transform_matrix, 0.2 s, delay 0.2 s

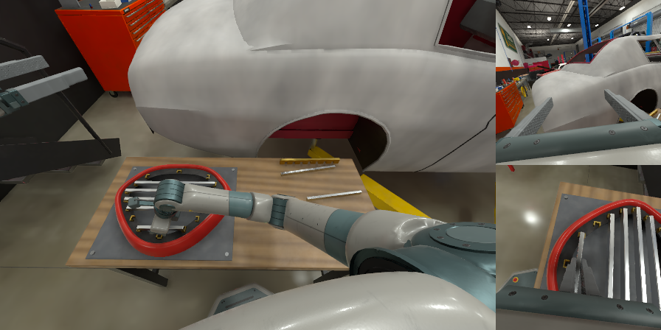R 468 207 62, 14 42 -90, 95 -31 0, 11. L 674 256 545, 73 -68 -7, -68 -73 -1, 128. Base. Camera 129 -20 732, 60 -19 -77, -30 -95 0
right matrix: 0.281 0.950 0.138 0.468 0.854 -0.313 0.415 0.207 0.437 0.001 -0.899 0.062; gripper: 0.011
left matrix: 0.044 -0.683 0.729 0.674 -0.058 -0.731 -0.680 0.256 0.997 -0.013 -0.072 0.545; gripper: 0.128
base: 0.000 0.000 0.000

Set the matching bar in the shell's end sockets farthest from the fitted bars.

right matrix: 0.281 0.950 0.138 0.468 0.854 -0.313 0.416 0.207 0.438 0.002 -0.899 0.058; gripper: 0.028
left matrix: 0.044 -0.683 0.729 0.673 -0.059 -0.731 -0.680 0.256 0.997 -0.013 -0.073 0.545
